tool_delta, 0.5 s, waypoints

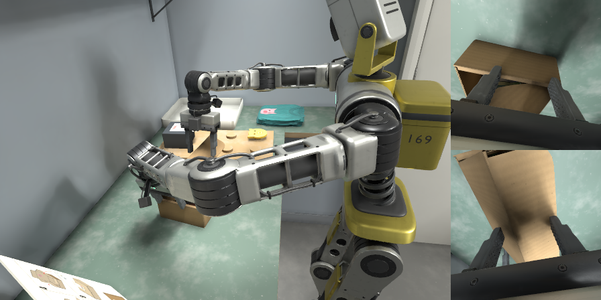R -102 454 800, -5 99 -13, 92 -1 -38, 68. L -198 559 689, 13 94 31, -92 0 39, 70. Base. Camera 643, -3 50 87, 100 6 0

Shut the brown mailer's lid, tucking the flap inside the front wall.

R505504538508500499499 L502500505500501500500 B500500500
